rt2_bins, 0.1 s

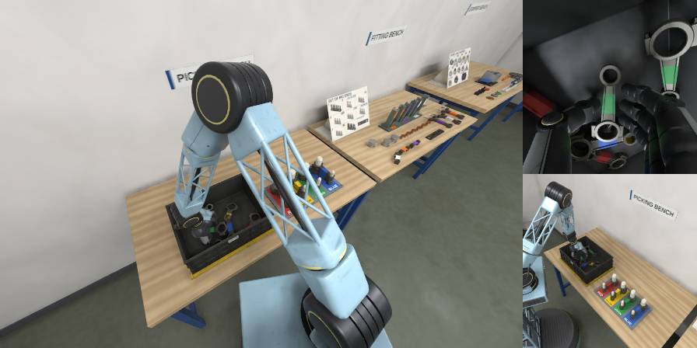R 478 373 819, 25 -8 -96, 97 -1 25, 31, tips 0 -28 175, 30 27 178, 0 26 178, -30 28 177. Base. Camera 18 192 1668, 67 -10 -73, -15 -99 0

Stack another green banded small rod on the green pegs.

0 128 128 127 128 128 128 198 128 128 128 128 128 128 128 128 128 128 128 128 128 128 128
